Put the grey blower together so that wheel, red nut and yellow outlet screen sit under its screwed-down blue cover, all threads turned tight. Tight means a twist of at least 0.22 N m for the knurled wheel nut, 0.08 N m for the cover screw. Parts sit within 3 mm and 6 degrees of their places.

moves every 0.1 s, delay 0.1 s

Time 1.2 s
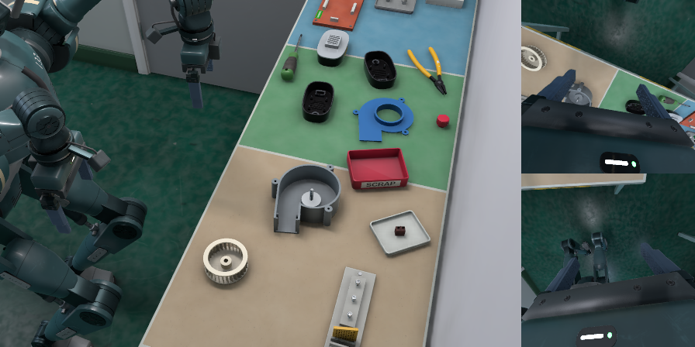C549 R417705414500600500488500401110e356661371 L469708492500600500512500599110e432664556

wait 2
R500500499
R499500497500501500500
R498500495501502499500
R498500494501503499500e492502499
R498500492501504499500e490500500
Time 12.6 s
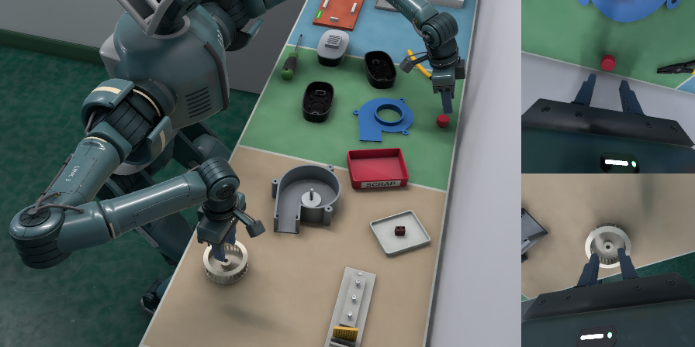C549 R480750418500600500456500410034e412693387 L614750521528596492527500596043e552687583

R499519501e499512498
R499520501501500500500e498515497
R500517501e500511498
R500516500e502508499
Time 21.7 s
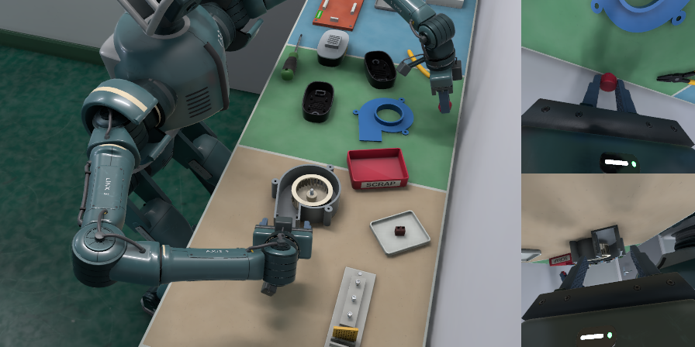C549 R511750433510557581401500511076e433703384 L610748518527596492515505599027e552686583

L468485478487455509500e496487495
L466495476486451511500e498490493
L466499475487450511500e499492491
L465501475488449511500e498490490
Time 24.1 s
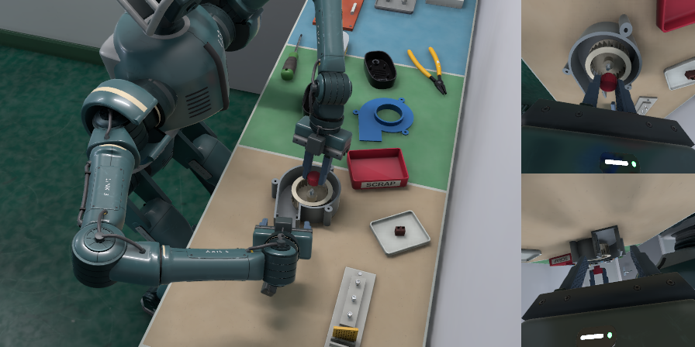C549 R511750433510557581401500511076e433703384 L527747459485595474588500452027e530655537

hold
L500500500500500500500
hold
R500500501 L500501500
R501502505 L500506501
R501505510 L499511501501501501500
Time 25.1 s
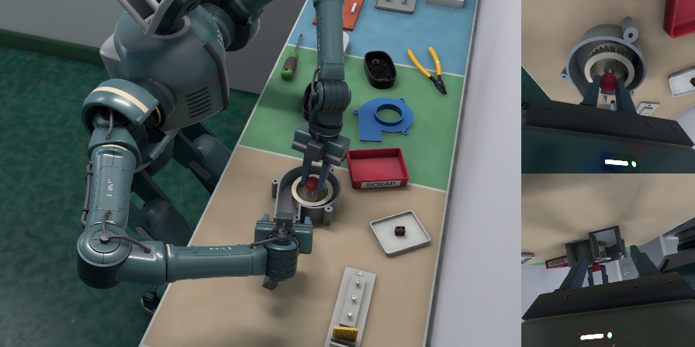C549 R512753440510557582401500512076e435705384 L526751459485595474588501452027e531657536

Re501498500 L500504500
R500501501
hold
hold
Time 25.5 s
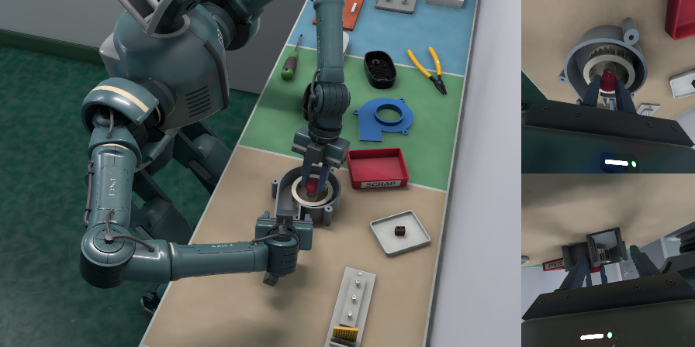C549 R512754442510557582401500512076e436704385 L526753459485595474588501452027e531658535

R500500500500500500494 L500499500500500500504
R500500500
hold
R500500500500500500494
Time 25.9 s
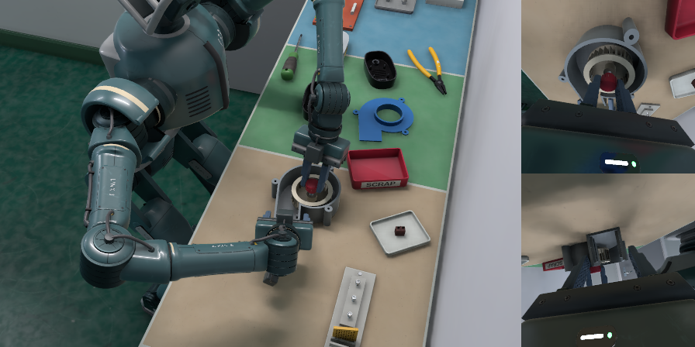C549 R512754442510557582401500512070e436704385 L526752459485595474588501452027e531657535

hold
R500500500500500500494
hold
R500500500500500500494
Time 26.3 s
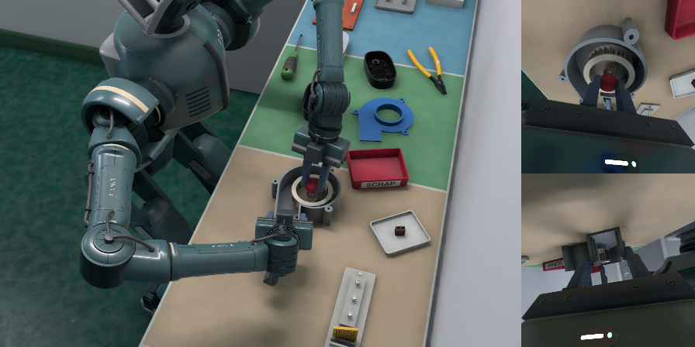C549 R512754442510557582401500512058e436704385 L526752459485595474588501452027e531657535

hold
R500500500500500500494
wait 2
L500501500
L500502500
L500503500
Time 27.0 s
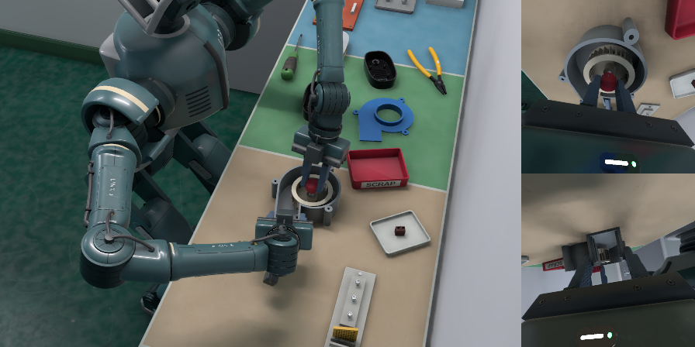C549 R512754442510557582401500512055e436704385 L526753459485595474588501452027e531658535

L500503500
L500503500
L500502500
L500501500500500500510
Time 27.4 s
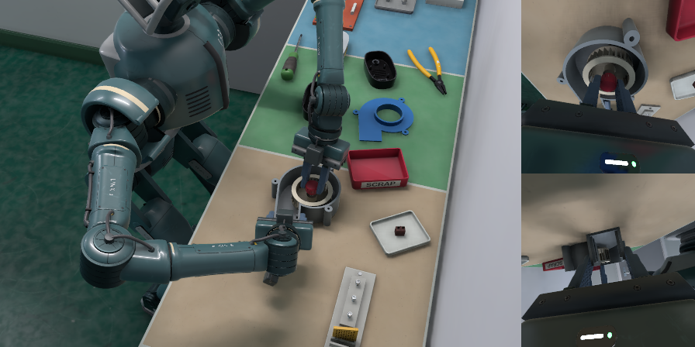C549 R512754442510557582401500512055e436704385 L526754459485595474588501452027e531658535

L500500500500500500508
hold
hold
L500500500501500500500
L500500500504500498500
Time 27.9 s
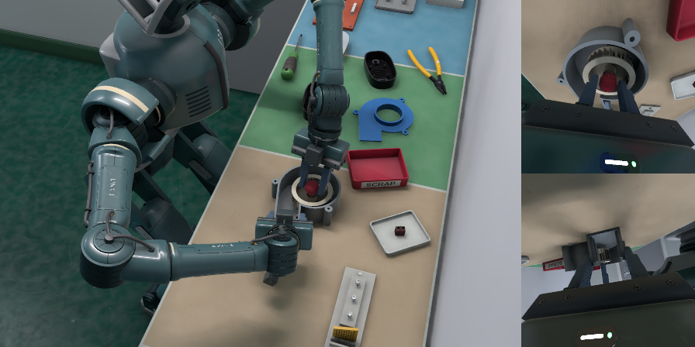C549 R512754442510557582401500512055e436704385 L526754459485595474588501452035e531658535

L500500500508500496500
L500500501512500493500
L500500501514500492500
L500500500513500493500e483504479
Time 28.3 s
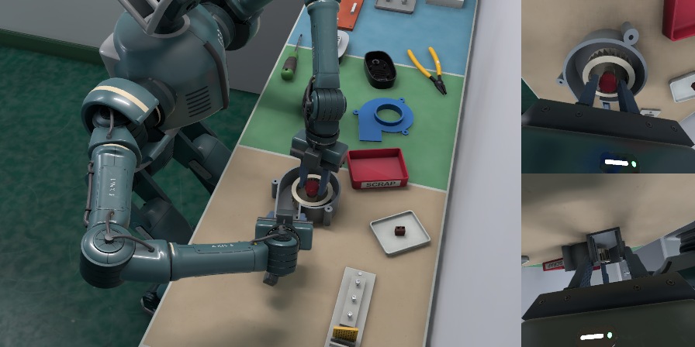C549 R512754442510557582401500512055e436704385 L526754459491598485588501452035e526657529

L500500500511499494500e492507486
hold
L500500500502500499500
hold
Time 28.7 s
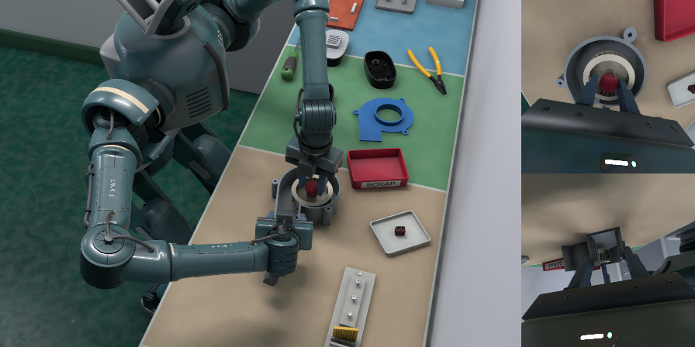C549 R512754442510557582401500512055e436705385 L526754459499600500588501453035e522658522

L500500500500500500494
hold
L500500500500500500494
hold
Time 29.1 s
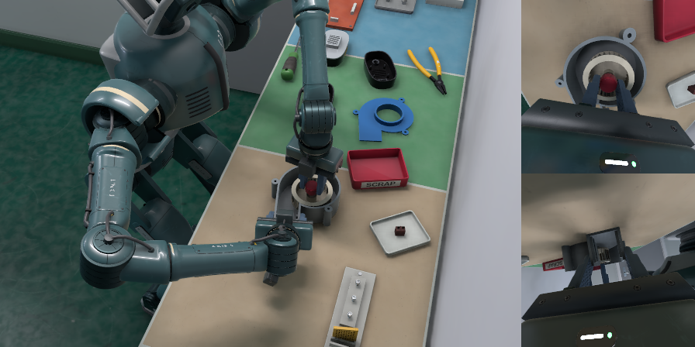C549 R512754442510557582401500512055e436705385 L526754459499600501588501453029e522658522

L500500500500500500494
hold
L500500500500500500494
L500501500
L500502500500513500500e509505503
L500502500500535500500e522514508
L500502501500550500500
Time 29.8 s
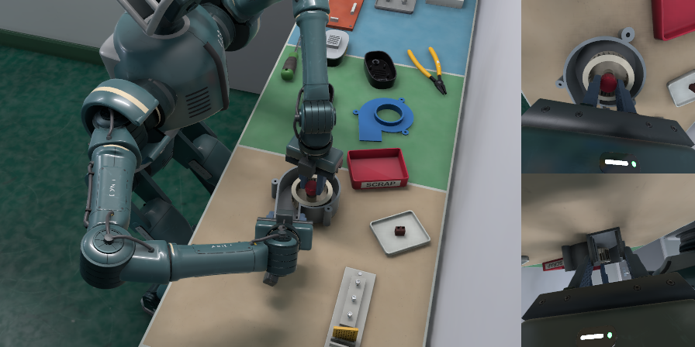C549 R512754442510557582401500512055e436705385 L526754459499600501584501446027e523659522

L500502501500554500500
L500502501500555500500
L500502501500556501500
L500502501500556501500
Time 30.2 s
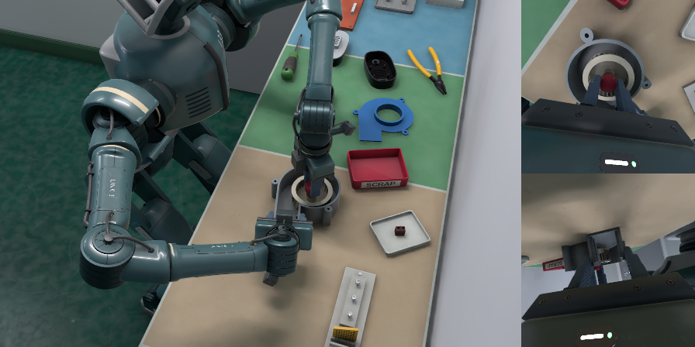C549 R512754442510557582401500512055e436705385 L526754459500600500513500401027e533667527

L500502501500556501500
L500502501500556501500
L500502501500556501500
L500502501500556501500
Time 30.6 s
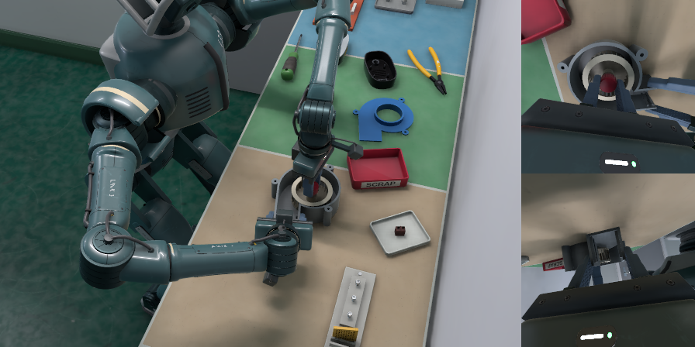C549 R512754442510557582401500512055e436705385 L526754459500600500435500424027e539674528

L500502501500556501500e508512502
L500502500500556501500
L500502500501556501500
L500502501501556500500
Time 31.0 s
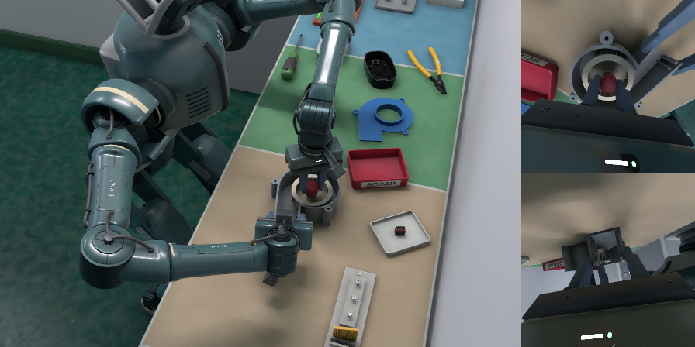C549 R512754442510556582401500512055e436705385 L526754459500600500400500497027e542679529

L500502501500556501500
L500502501500556501500
L500502500500556501500e504510501
L500502500501556501500
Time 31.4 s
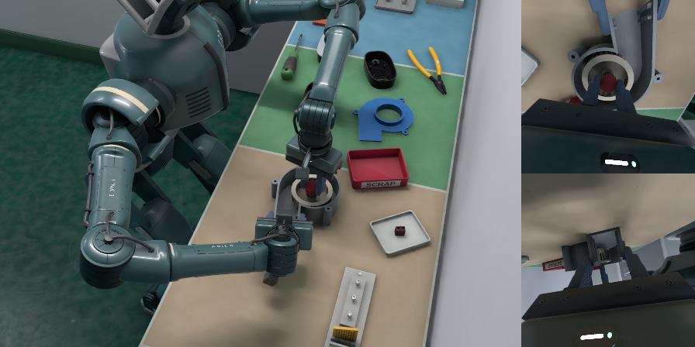C549 R512754442510556582401500512055e436705385 L526754459500600500430500571027e545684530

L500502500501556501500
L500501501501556501500
L500501501501556501500
L500501501501556501500e502508499
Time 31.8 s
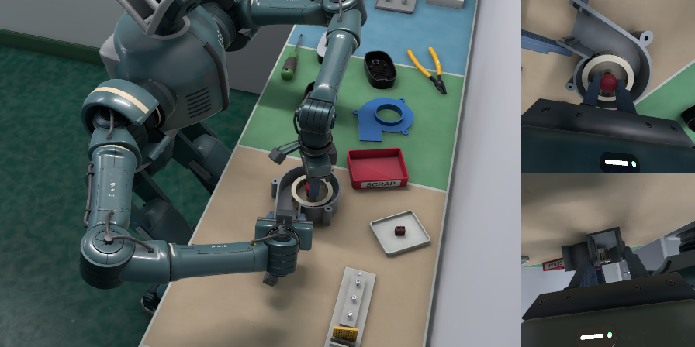C549 R512754442510556582401500512055e436705385 L526754459499600500506500600027e546688531

L500501501501555500500
L500501501501555500500
L500501501501556500500
L500501501501543500500
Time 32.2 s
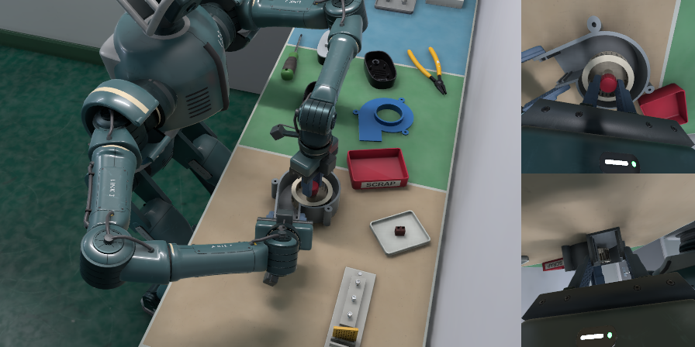C549 R512754442510556582401500511055e436705385 L526754459499600500571501571027e547691531

L500501501501521500500
hold
hold
L500501501500498500510
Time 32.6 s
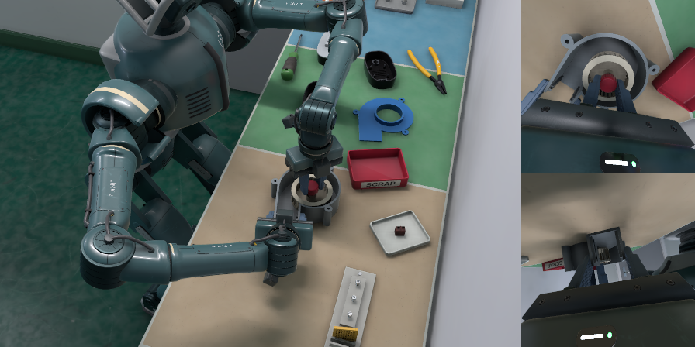C549 R512754442509556582401500511055e436705385 L526754459499600500592501538027e547693531

L500501501500494500508
L501501500501475500500
L500499499501456500500e497491498
L500499500500447500500
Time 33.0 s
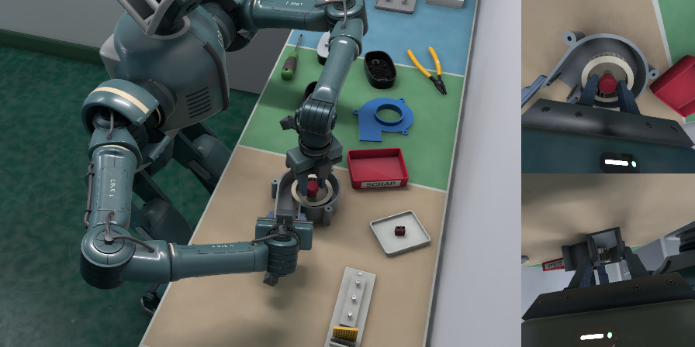C549 R512754442509556582401500511055e436705385 L526755459499600500585501553035e547692531

L500499500500446499500
L500500500500445499500
L500500499500445500500
L500500500500445500500e496489500
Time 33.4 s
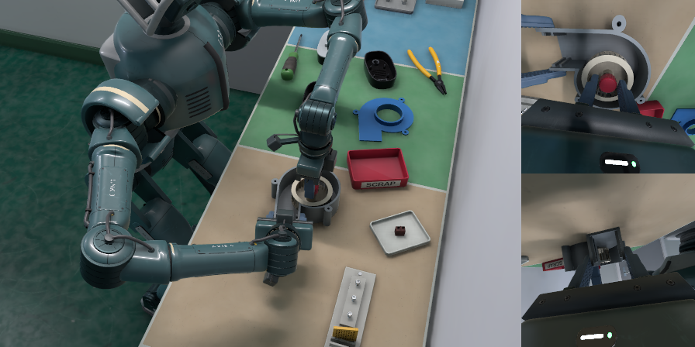C549 R512754442509556582401500511055e436705385 L526754459500600501521499598035e546688530

L500500500500445500500
L500499500500445499500
L500500500500446499500
L500500500500446500500
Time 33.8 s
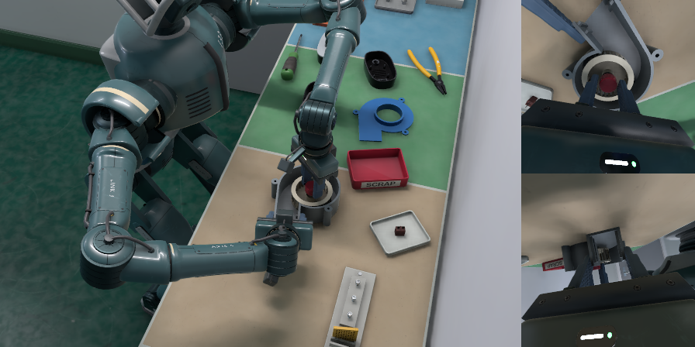C549 R512754442509556582401500511055e436705385 L526754459500600501434499575035e544683530

L500500500500445500500
L500500500500445500500e494486499
L500500500500445499500
L500500500500445499500
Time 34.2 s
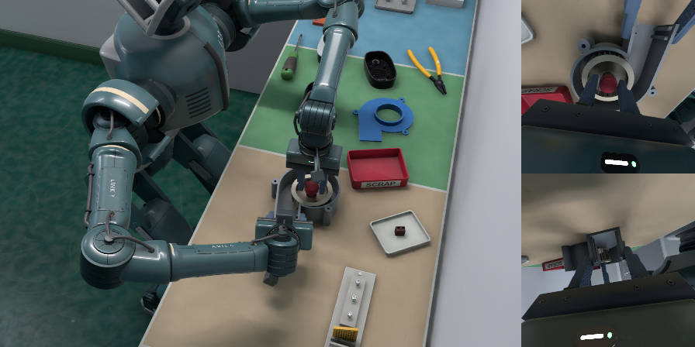C549 R512754442509556582401500511055e436705385 L526754459499600501401499513035e543680529

L500500500500445500500
L500499500500446500500
L500500500500446499500
L500500500500445499500e488484497
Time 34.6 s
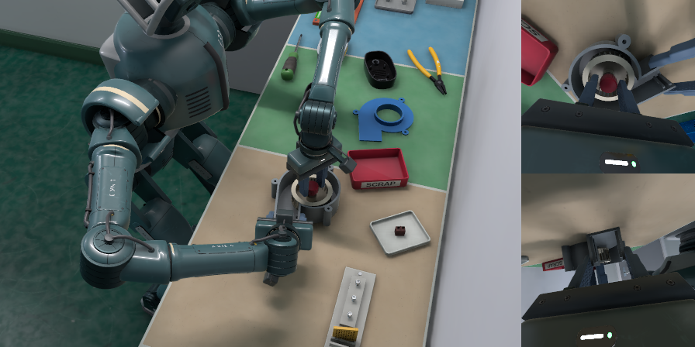C549 R512754442509556582401500511055e436705385 L526754459499600501423499436035e540675528

L500500500500445500500
L500500500500445500500
L500500500500445500500
L500500500500445500500
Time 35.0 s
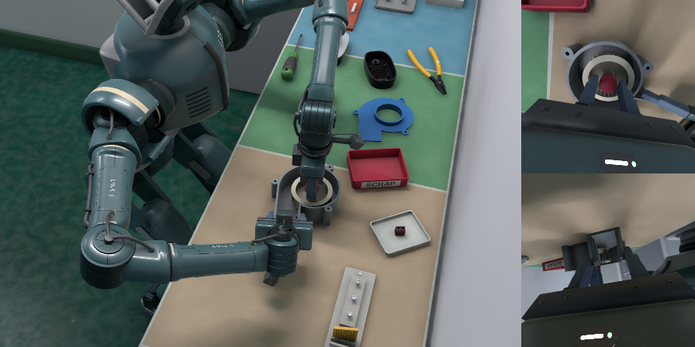C549 R512754442509556582401500511055e436705385 L526754459499600501505501400035e533667526

L500500500500445499500
L500500500500446499500
L500499500500450500496
L500500500500469500500
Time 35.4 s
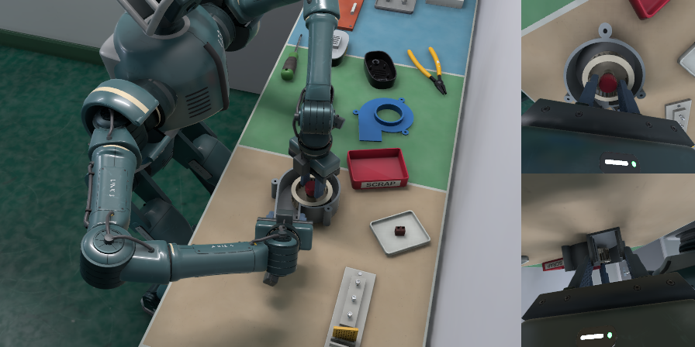C549 R512754442509556582401500511055e436705385 L526754459500600500569501428035e528663525

L500500500500494500496
L500500500500521500500
L500500500500542500496
L500500500500551501500
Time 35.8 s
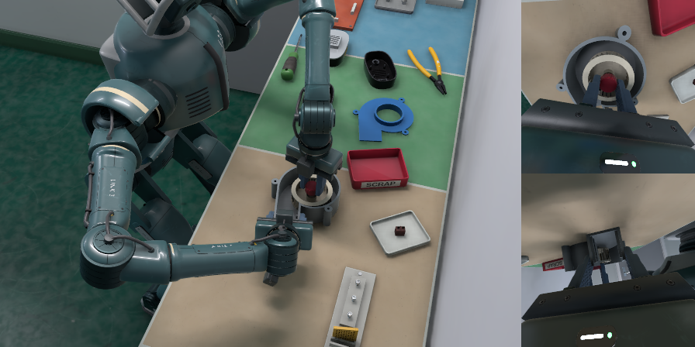C549 R512754442510556582401500512055e436705385 L526754459499600500579501439028e527662524

L500500500500552501496
L500500500500552500500
L500500500500551500500
L500500500500552501500
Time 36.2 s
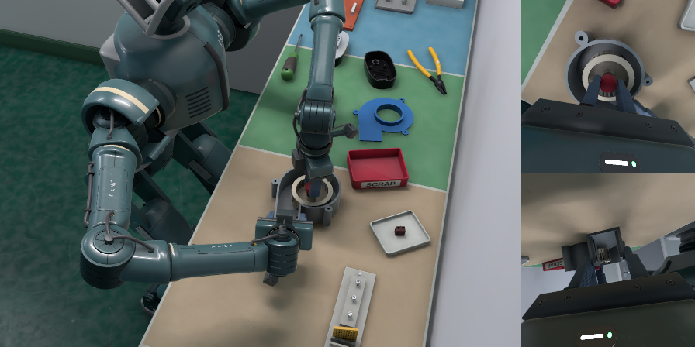C549 R512754442510556582401500512055e436705385 L526754459500600500504500400028e535669527

L500500500500552500500e509511503
L500500500500552500500
L500500500500552500500
L500500500500551500500
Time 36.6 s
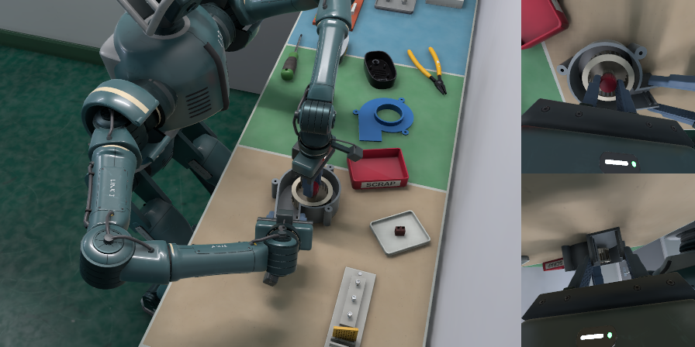C549 R512754442510556582401500512055e436705385 L526754459499600500433500426028e539674529

L500500500500551500500
L500500500500552500500
L499500500501552500500e505509501
L499500500501551501500
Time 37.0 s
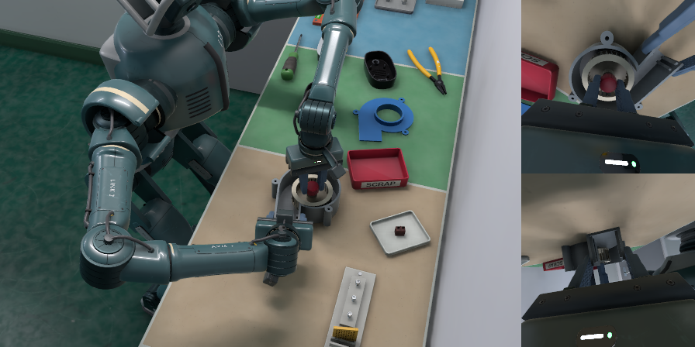C549 R513754442510556582401500512055e436705385 L526754459500600500400500495028e543680529

L499500500500552501500
L500500500500552501500
L500500500500552501500
L500500500500552501500e503507501
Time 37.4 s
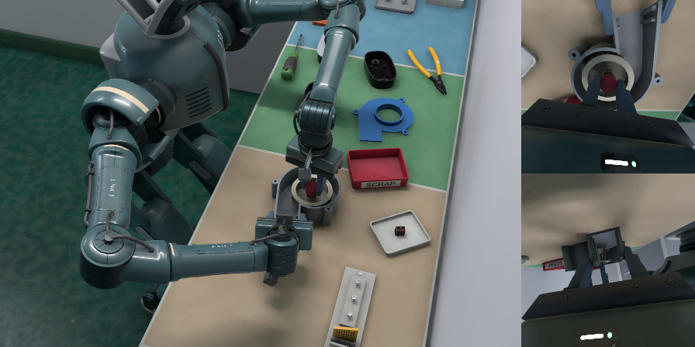C549 R512754442510556582401500512055e436705385 L526755459500600500425500566028e545684530

L500500500500552501500
L499500500500551501500
L499500500500551501500
L499500500501552501500
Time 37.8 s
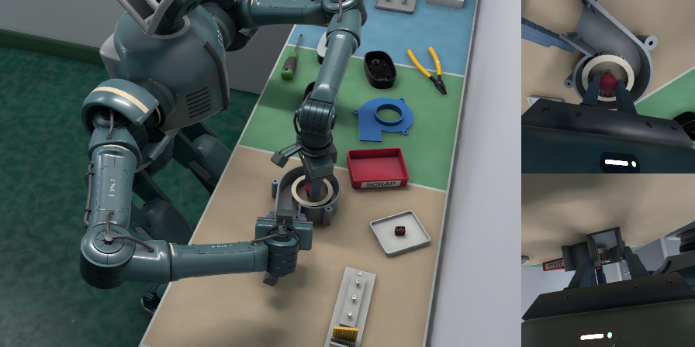C549 R512754442510556582401500512055e436705385 L526755459500600500493500600028e546688530

L500500500501552500500
L500500501500552500500e501505499
L500500501500552500500
L500500501501552500500
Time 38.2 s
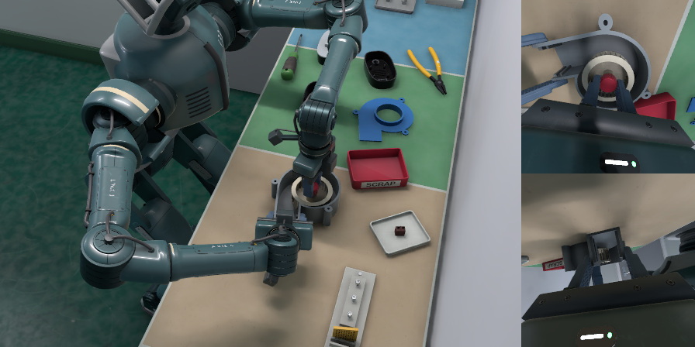C549 R512754442510556582401500511055e436705385 L526755459499600500565501576028e547691531

L500500500501552500500
L500500500500552500500
L500500500500548500500
L500500500500530500500
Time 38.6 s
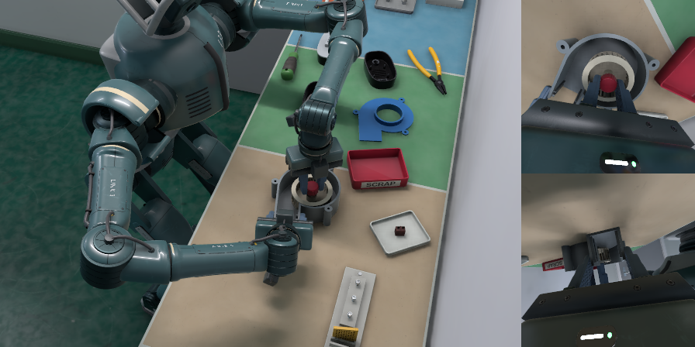C549 R512754442509556582401500511055e436705385 L526755459499600500600501509028e548694531

hold
L500500500500502500500
hold
hold
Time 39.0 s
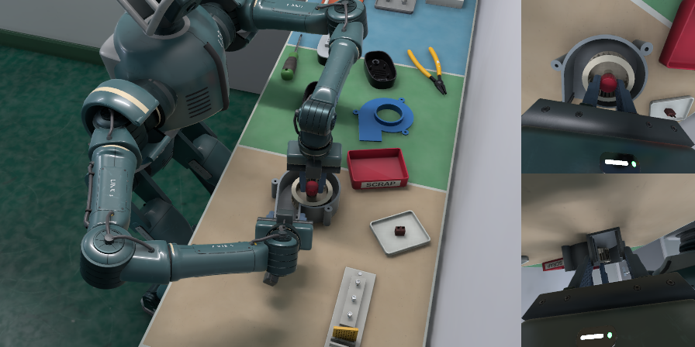C549 R512754442510556582401500511055e436705385 L526755459499600500600501491028e548695531

L500500500500499500510
L500500500500494500508
L500500500500475500500e499494500
L500500500500455500500
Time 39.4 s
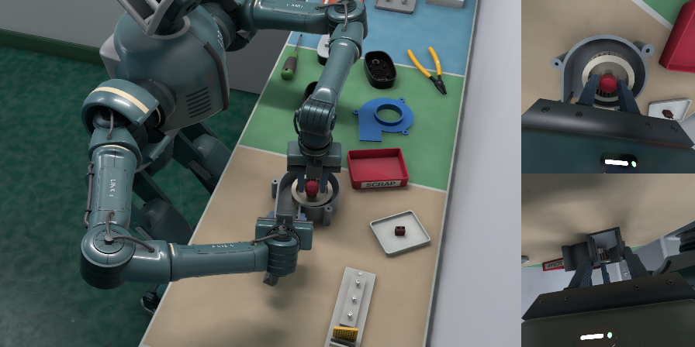C549 R512754442510556582401500511055e436705385 L526755459499600500600501507036e548694531

L500500500500446500500
L500500501500445500500
L500500500500445500500
L500500500500445500500e497491499
